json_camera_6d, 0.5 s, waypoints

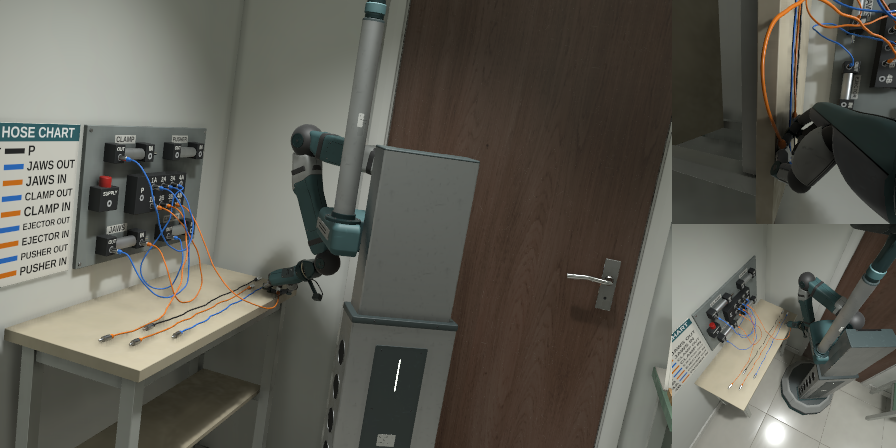R -182 212 2094, -22 54 81, -97 -20 -13, 0, tips 17 35 106, 20 58 107, 6 40 68. Base. Camera 602, 15 -97 -18
{"arm": {"position": [-0.182, 0.212, 2.094], "rotation": [-0.090, 0.820, -0.565, -0.971, -0.197, -0.132], "gripper": 0.000, "thumb": [0.017, 0.035, 0.106], "index": [0.020, 0.058, 0.107], "middle": [0.006, 0.040, 0.068]}, "base": [0.000, 0.000, 0.000]}

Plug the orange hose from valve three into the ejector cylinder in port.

{"arm": {"position": [-0.182, 0.214, 2.095], "rotation": [-0.087, 0.820, -0.566, -0.972, -0.194, -0.132], "gripper": 0.000, "thumb": [0.019, 0.048, 0.099], "index": [0.021, 0.046, 0.101], "middle": [0.005, 0.036, 0.074]}, "base": [0.000, 0.000, 0.000]}
